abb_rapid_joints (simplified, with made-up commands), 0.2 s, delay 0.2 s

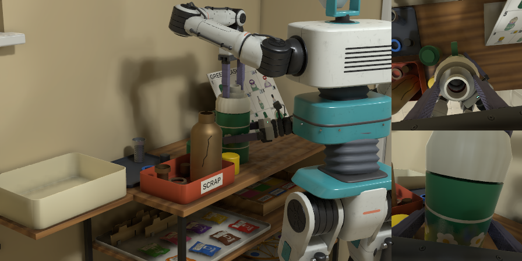R joints 43 19 -86 87 -63 -9 -70, 470 174 93, 44 88 -18, 89 -45 0, 123. L joints 110 36 -104 99 106 -86 92, 462 157 252, 0 0 -100, 51 -86 0, 79. Torso joints 397. Base. Camera -1477 1136 725, 88 -38 -27, -40 -92 0
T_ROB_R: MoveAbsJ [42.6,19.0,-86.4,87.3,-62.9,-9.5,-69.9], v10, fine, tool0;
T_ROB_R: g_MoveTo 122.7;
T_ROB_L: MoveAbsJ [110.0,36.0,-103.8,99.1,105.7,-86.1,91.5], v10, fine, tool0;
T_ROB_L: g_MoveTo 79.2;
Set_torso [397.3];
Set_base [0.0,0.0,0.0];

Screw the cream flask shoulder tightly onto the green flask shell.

T_ROB_R: MoveAbsJ [42.8,19.1,-86.6,87.4,-62.6,-9.6,-69.9], v10, fine, tool0;
T_ROB_R: g_MoveTo 112.6;
T_ROB_L: MoveAbsJ [107.8,36.3,-100.8,99.3,104.0,-87.8,53.0], v60, fine, tool0;
T_ROB_L: g_MoveTo 69.2;
Set_base [0.0,0.1,0.0];
